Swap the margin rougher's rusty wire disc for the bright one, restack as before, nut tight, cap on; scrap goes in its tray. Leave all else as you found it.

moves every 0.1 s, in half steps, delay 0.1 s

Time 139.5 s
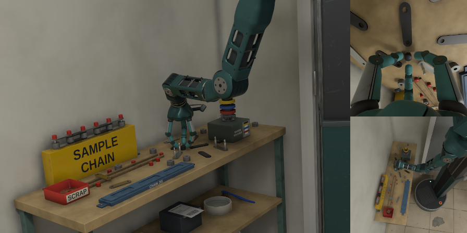C514 R496640716500600500482500402029t500477652i520512652m480511652e538574651

hold
hold
Rt500503500i498499500m502499500
Rt500505500i496498500m504498500
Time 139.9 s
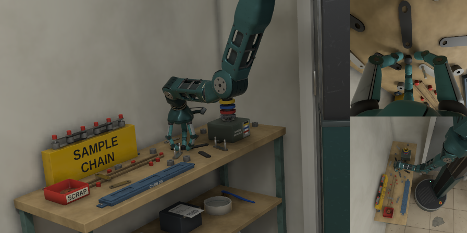C514 R496642716500600500482500402028t500478652i520512652m480511652e537574651

Ri496498500
Rt500505500i496497500m504498500
Rt500505500i496497500m504498500
Rt500505500i496497500m504498500
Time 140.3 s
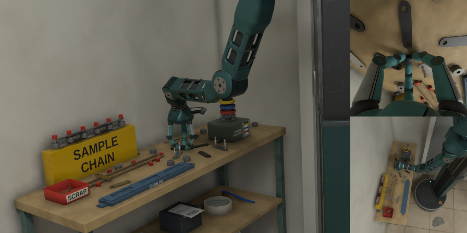C514 R496641716500600500482500402018t500484652i516509653m484509652e537574651

Rt500505500i495497500m504498500
Rt500503498i495497497m505497497
R498502501t500508495i488493493m512493493
Rt500514492i482490488m518490488
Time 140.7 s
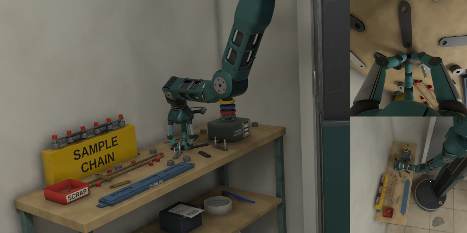C514 R496641716500600500482500402014t500486653i514508653m486508653e537574651

Rt500514492i482489488
hold
hold
R500482500t500513493
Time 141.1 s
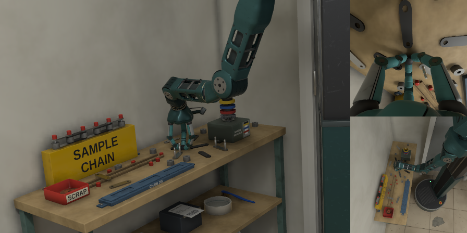C514 R496642716500600500482500402011t500487651i513507652m488507651e537574651

R503462501500502500500
R513436506500508500500
R526416514500512500500
R543410527499514498500
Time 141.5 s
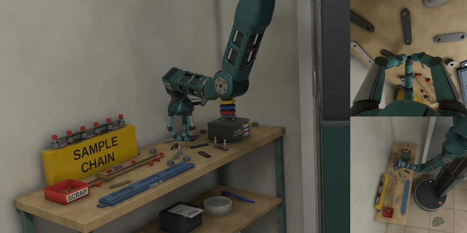C514 R499628718500600501477501403011t500487651i513507652m488507651e539575651

R556412536497516499500
R567418542498518501500
R572424546500518500500
R576432549499516498500
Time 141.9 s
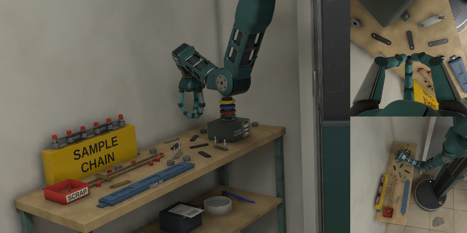C514 R513610726499600500465500406011t500487651i513507652m488507651e541573657

R579436549499516498500
R579438549501516497500
R578440548502516499500
R570450543500514500500
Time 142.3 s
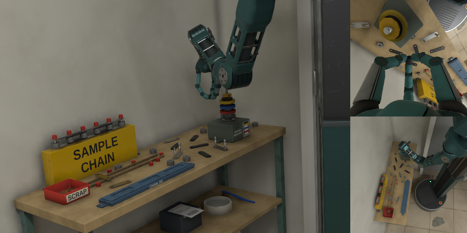C514 R530597737500600500454500411011t500487651i513507652m488507651e544569667

R560460538499512498500
R544474529499510498500
R532486520502506499500
R518500510502504499500
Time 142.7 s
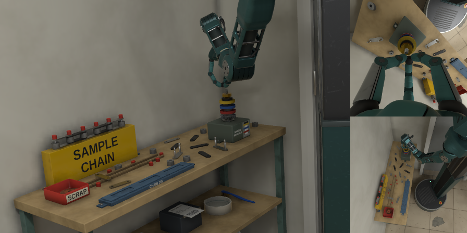C514 R540591743500600500448500415011t500487651i513507652m488507651e547566673

R507510503
R500510500
hold
hold
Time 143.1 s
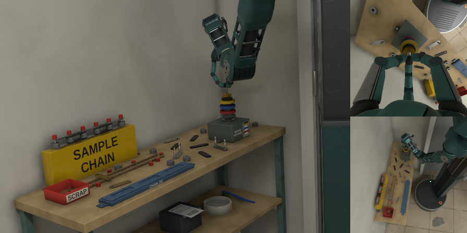C514 R541592744500600500447500416011t500487651i513507652m488507651e548566673

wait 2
R500508500
R500516500
R500518500
R500514500
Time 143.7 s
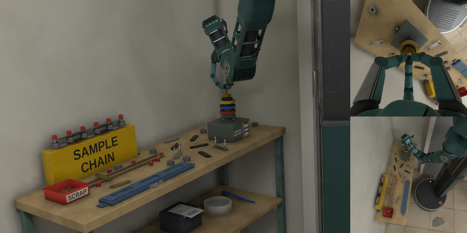C514 R541594744500600500447500415011t500487651i513507652m488507651e548566673

hold
hold
hold
R499506498t500517490i478487485m520488487
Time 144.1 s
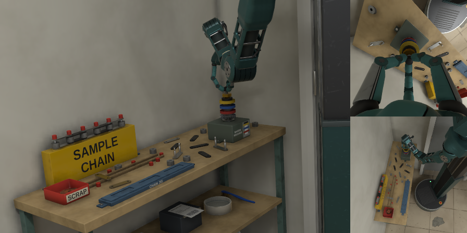C514 R541596744500600500447500416011t500487651i513507652m488507651e548566672

R500512500t500527482i467480472m532482474
R500514500t500531477i462477464m537479466
R499518498i462477463
R501522497i461477463
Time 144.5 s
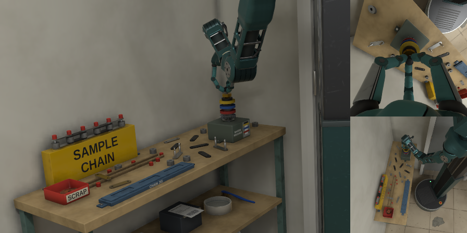C514 R541596744500600501447501415009t500489650i513507651m489506650e548567672

R501524497t500530479i461477463m535480468
Ri461478464m536479466
hold
hold
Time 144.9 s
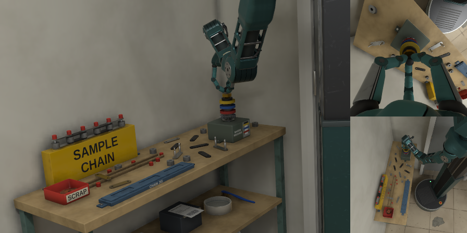C514 R541597745500600502447501415009t500489650i513507651m489506650e548567672

R499514498
R499506498
R499500498
R501496497
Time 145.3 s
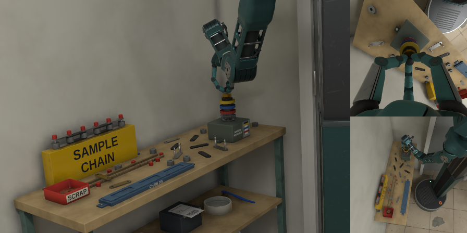C514 R541597744500600500447500415009t500489650i513507651m489506650e548567672

hold
hold
R501496497
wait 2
Rt500516491i478487485m521488486
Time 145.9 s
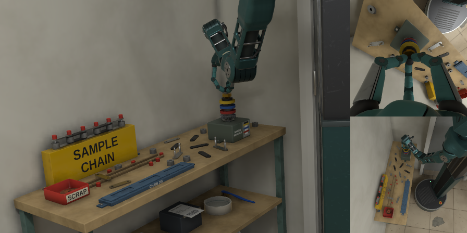C514 R541597744500600500447500415009t500489650i513507651m489506650e548567672

R501498497t500499500i499500500m501500500
Ri501500500m499500500
Rt500499500
Rt500499499i501501499m500500499
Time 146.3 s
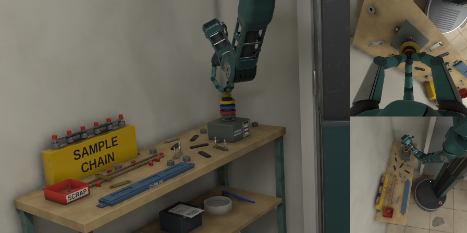C514 R541596744500600500447500415015t500485651i515509652m486508651e548567672

Rt500499499i502501499m499501499
Rt500490500i508505500m492505500
R499500498t500481501i513507501m484509501
Rt500480501i515509501m482510501
Rt500487501m488507501
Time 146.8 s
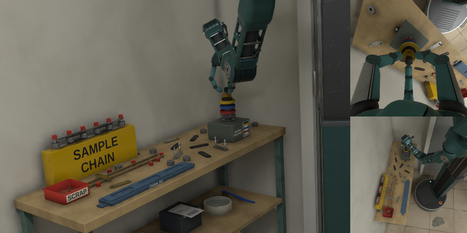C514 R541596744500600500447500415046t500468651i527515652m473516652e548567672

hold
Ri503502500
hold
R500496500
R500482500
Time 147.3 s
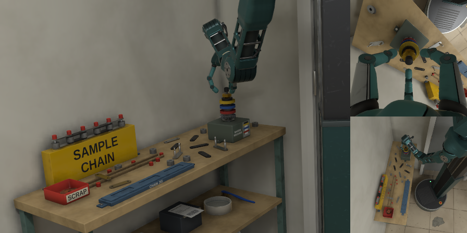C514 R541596744500600500447500415059t500462652i533519652m467519652e548567672

R502464499
R502444492
R502430480
R503440467
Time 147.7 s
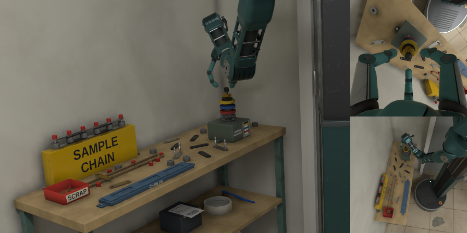C514 R542589743500600500446500416059t500462652i533519652m467519652e548565674

R506458461
R506474468
R503486479
R501494490
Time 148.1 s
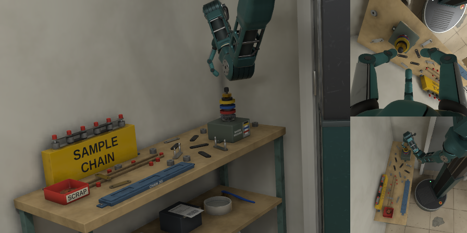C514 R542579736500600501447501416059t500462652i533519652m467519652e547565674

hold
hold
hold
hold
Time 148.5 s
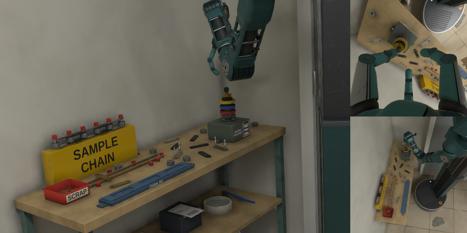C514 R542578735500600500447500415059t500462652i533519652m467519652e547565674

hold
hold
hold
hold
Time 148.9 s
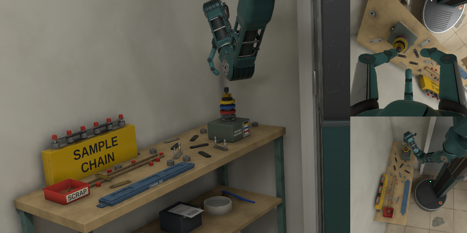C514 R543578735500600500447500415059t500462652i533519652m467519652e547565674

hold
hold
hold
hold
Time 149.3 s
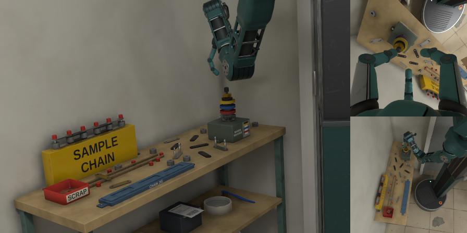C514 R543578735500600500447500415059t500462652i533519652m467519652e547565674

done
